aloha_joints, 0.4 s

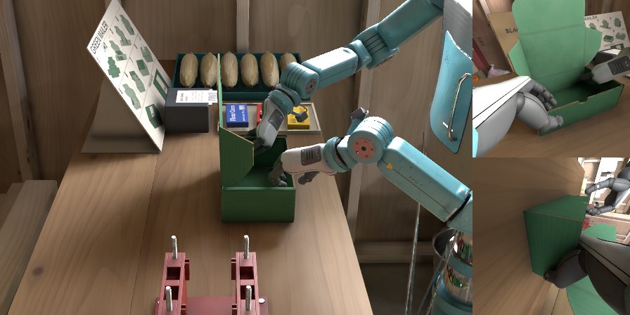R joints 36 33 -53 96 36 -34 -60, 556 -108 40, 79 -6 -61, 1 100 -9, 5, tips 10 36 123, 20 55 125, 4 56 123. L joints 7 13 -22 122 17 -66 42, 441 69 76, 9 -54 -84, -100 -5 -7, 24, tips 15 -29 124, 21 -68 125, 4 -66 125. Torso joints 354. Base. Camera 565 1239 772, -1 -88 -48, -100 1 0
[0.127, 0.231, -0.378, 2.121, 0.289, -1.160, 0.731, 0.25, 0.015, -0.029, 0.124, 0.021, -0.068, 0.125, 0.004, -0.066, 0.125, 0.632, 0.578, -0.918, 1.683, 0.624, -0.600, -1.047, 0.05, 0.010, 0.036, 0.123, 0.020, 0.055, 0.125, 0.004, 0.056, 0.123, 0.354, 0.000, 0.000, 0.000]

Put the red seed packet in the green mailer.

[0.123, 0.232, -0.378, 2.108, 0.290, -1.143, 0.726, 0.11, 0.016, -0.035, 0.124, 0.021, -0.061, 0.125, 0.004, -0.059, 0.125, 0.635, 0.578, -0.926, 1.670, 0.632, -0.600, -1.054, 0.00, 0.011, 0.047, 0.119, 0.021, 0.047, 0.121, 0.004, 0.057, 0.123, 0.354, 0.000, 0.000, 0.000]
